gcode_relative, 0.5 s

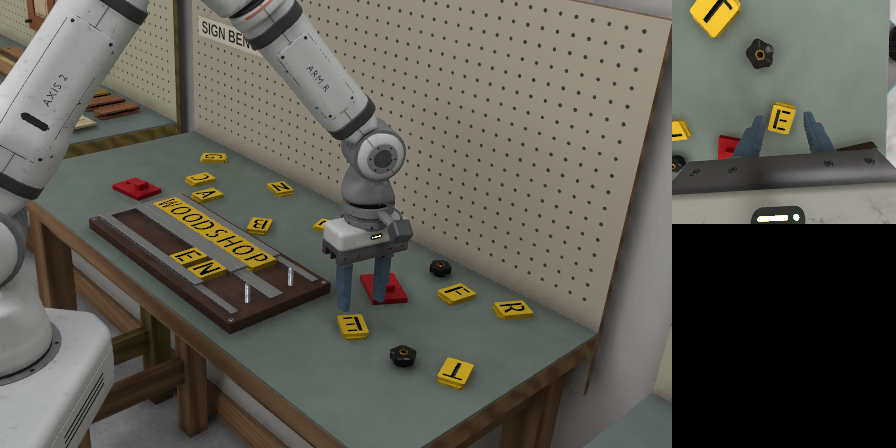R 246 -449 73, 0 0 -100, -59 81 0, 48. Base. Camera -721 -470 651, 90 6 -43, 9 -99 6

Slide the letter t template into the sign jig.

G91 G1 X-50.1 Y-108.8 Z-18.2 A0.2 B-0.2 C-43.6 S47.7
